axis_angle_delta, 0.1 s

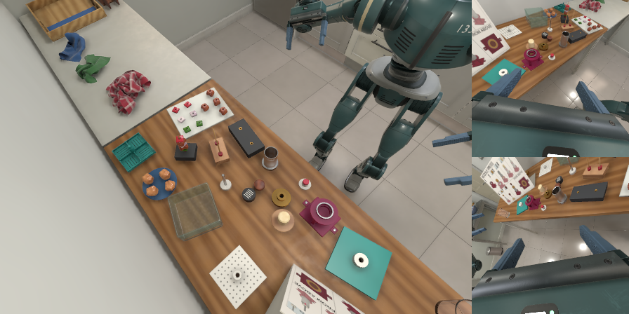R 303 -333 294, 68 41 -61, 17 -90 -41, 110. L 478 189 269, 43 -71 -56, -88 -46 -10, 110. Base. Camera 1021 -22 866, -34 -34 -88, -62 78 -7

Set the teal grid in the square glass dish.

right position: 0.1 -0.1 -0.1; rotation: 0.59 0.80 0.10 0.1
left position: 0.1 -0.1 0.0; rotation: 0.74 0.64 -0.22 0.1
base: 1.4 -1.1 0.1
